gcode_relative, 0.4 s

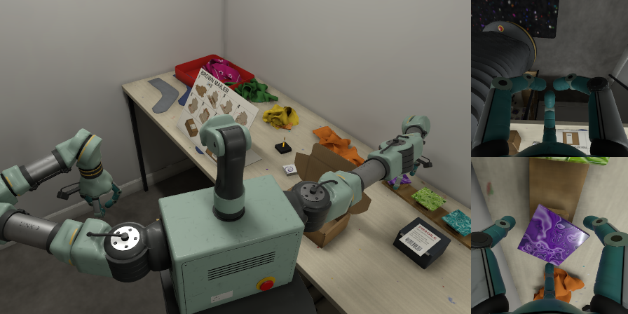R 313 -814 49, 2 -4 -100, 17 98 -4, 118, tips 0 -67 146, 58 33 147, -58 34 147. L 358 272 170, 0 0 -100, 64 77 0, 14, tips 0 15 133, 13 -7 132, -13 -7 132. Base. Camera -456 169 984, 72 -28 -63, -34 -94 3

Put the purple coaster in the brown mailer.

T1 G91 G1 X-0.1 Y1.1 Z1.2 A0.0 B0.0 C0.0 S89.9
T1 M100 (thumb) 0.0 13.3 0.0
T1 M100 (index) -13.3 -7.9 0.1
T1 M100 (middle) 12.8 -7.7 0.7
T2 G91 G1 X0.0 Y0.0 Z0.0 A0.0 B0.0 C0.0 S14.5
